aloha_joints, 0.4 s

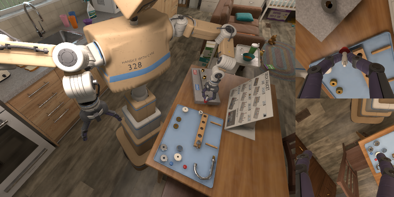R joints 150 49 -129 128 -76 34 69, 296 -337 1163, 0 0 -100, 0 100 0, 126, tips 0 -74 146, 0 74 147. L joints 74 57 -97 108 -72 -15 -34, 319 366 886, 1 0 -100, 99 13 1, 5, tips 0 11 146, 0 -11 146. Torso joints 596. Base. Camera 633 -340 1663, -55 36 -76, 57 82 -2
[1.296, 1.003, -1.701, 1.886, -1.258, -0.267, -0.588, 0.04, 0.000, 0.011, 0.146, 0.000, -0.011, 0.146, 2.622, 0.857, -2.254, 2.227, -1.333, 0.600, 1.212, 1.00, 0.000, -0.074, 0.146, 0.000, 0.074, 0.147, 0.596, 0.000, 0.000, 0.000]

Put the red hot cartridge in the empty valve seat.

[1.280, 1.423, -1.693, 2.094, -1.230, -0.245, -0.841, 0.00, 0.000, 0.001, 0.142, 0.000, 0.005, 0.139, 2.621, 0.855, -2.254, 2.224, -1.333, 0.599, 1.211, 1.00, 0.000, -0.074, 0.146, 0.000, 0.074, 0.147, 0.596, 0.000, 0.000, 0.000]
